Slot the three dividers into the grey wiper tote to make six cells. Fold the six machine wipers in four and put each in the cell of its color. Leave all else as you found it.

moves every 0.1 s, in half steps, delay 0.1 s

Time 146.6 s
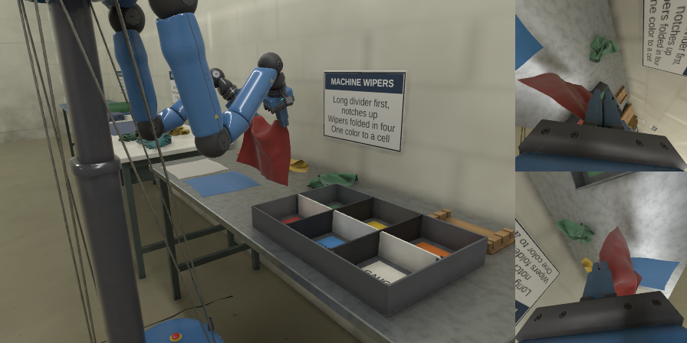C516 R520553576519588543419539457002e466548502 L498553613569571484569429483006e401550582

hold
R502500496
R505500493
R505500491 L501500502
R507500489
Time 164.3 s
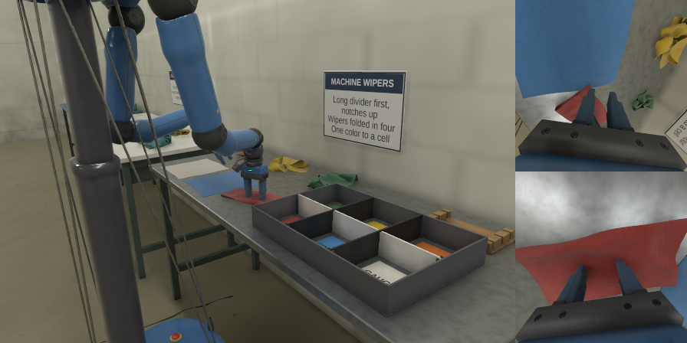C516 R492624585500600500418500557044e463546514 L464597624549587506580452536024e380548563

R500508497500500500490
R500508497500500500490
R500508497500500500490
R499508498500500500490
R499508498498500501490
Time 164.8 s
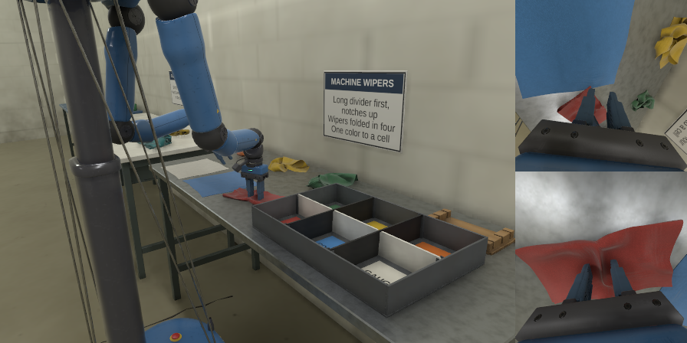C516 R492624585500600500418500557035e463546514 L464597624549587506580452536024e380548563

hold
R500508497500500500490
R500510497500500500490
R500508497500500500490
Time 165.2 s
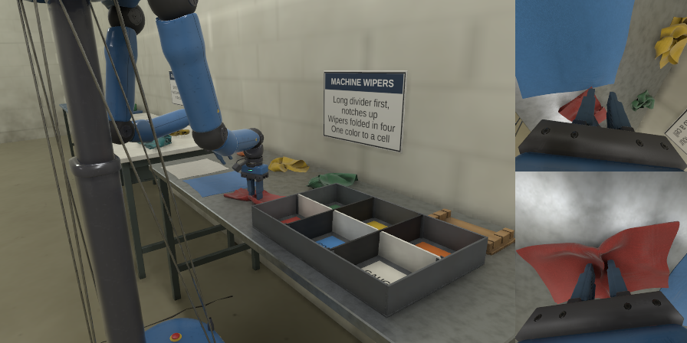C516 R492624586500600500418500557025e463546514 L464597624549587506580452536024e380548563

R500508497500500500490
R500508497498500501491
R499508498498500501492
R499508498500500500492
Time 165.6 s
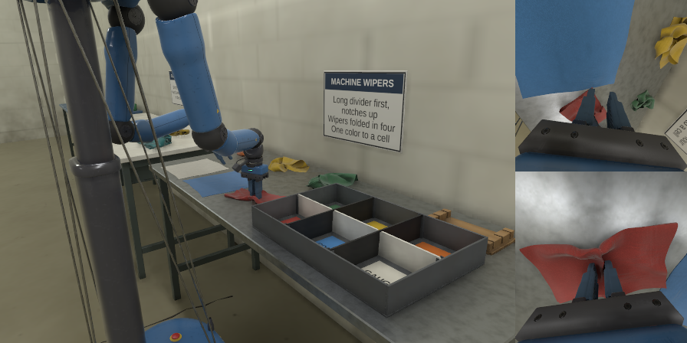C516 R492624585500600500418500557016e463546514 L464597624549587506580452536024e380548563

R499508498500500500492
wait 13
R497510497
hold
R497508497
hold
hold
hold
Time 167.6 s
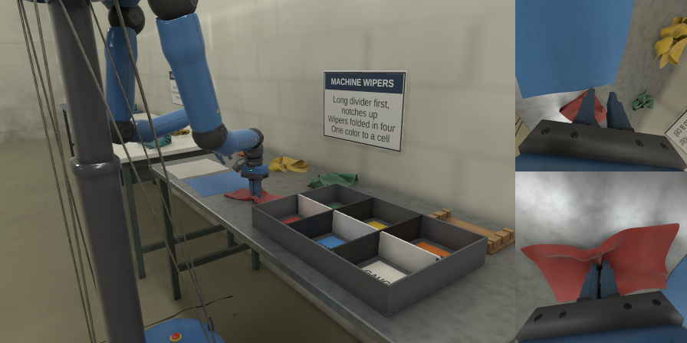C516 R492624586500600500418500557008e463546514 L464597624549587506580452536024e380548563

hold
R499510498
hold
R497508497
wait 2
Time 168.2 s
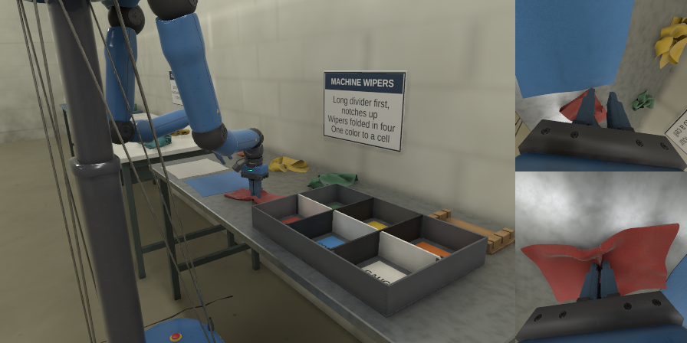C516 R492624586500600500418500557008e463546514 L464597624549587506580452536024e380548563

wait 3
R499510498
hold
hold
R497508497
hold
hold
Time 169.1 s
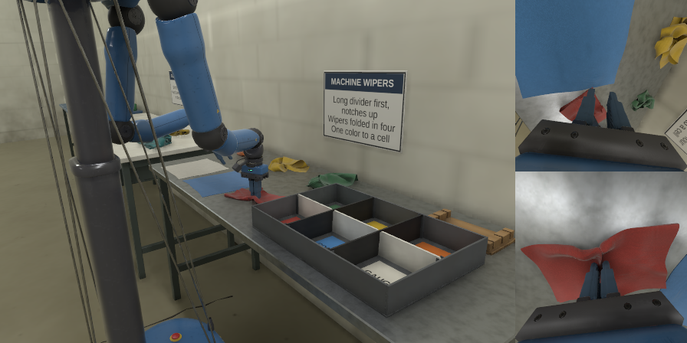C516 R492624586500600500418500557008e463546514 L464597624549587506580452536024e380548563

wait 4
R499510498
hold
R497508497
hold
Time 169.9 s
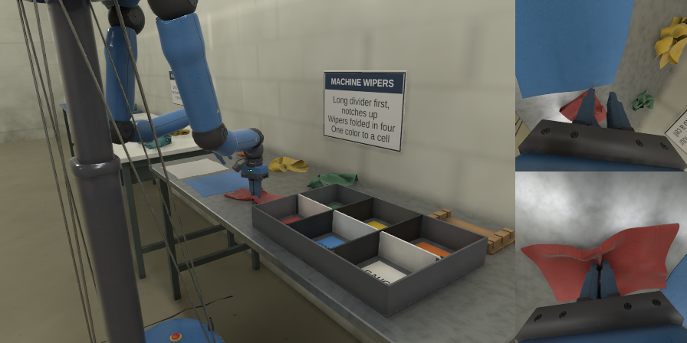C516 R492624585500600500418500557008e463546514 L464597624549587506580452536024e380548563

hold
hold
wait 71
R500500500500500500500
hold
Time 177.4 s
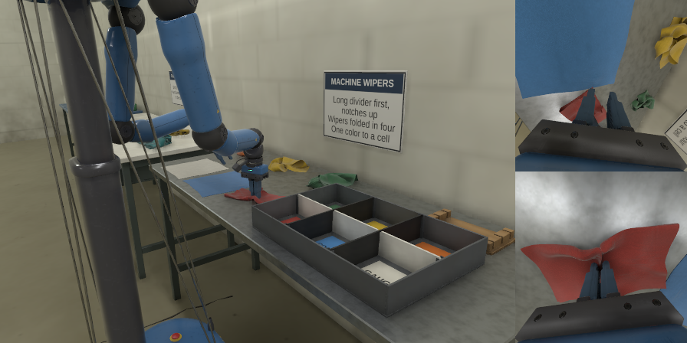C516 R492624585500600500418500557008e463546514 L464597624549587506580452536024e380548563

R501502502500500500495
R500500500
hold
hold
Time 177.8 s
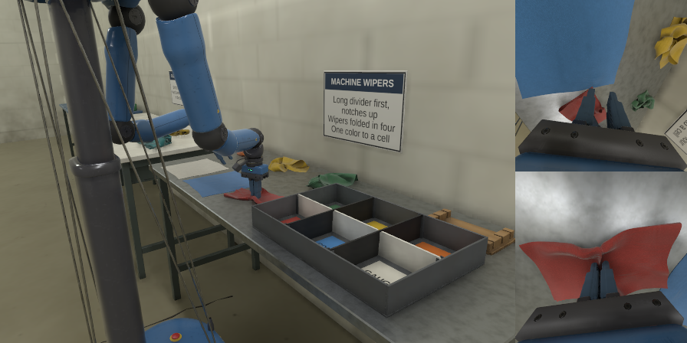C516 R492624586500600500418500557002e463546514 L464597624549587506580452536024e380548563

hold
R500500500
hold
hold
hold
hold
R500500500500500500512
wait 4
